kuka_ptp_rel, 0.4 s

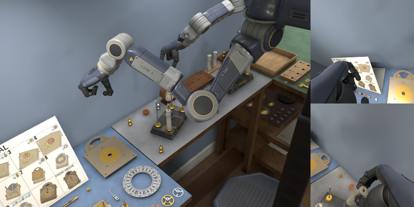R joints -3 69 -85 83 34 -73 88, 475 169 1124, -4 25 -97, 99 12 -1, 12, tips 16 34 124, 24 60 124, 6 62 125, -10 43 56, -22 42 51. L joints 73 64 -53 80 42 -81 17, 513 546 1211, 0 0 -100, -87 -49 0, 25, tips 16 -19 107, 16 -74 108, 6 -43 74, -10 -40 66, -21 -39 60. Torso joints 795. Base. Camera -210 1108 1889, 49 -60 -63, -80 -59 -7

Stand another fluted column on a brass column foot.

R: PTP_REL {A1 -13.76, A2 2.73, A3 3.12, A4 -17.31, A5 3.71, A6 6.98, A7 -6.16}
R: GRIP(0.0)
L: PTP_REL {A1 -0.04, A2 0.09, A3 0.02, A4 0.19, A5 -0.01, A6 -0.20, A7 0.16}
L: GRIP(25.1)
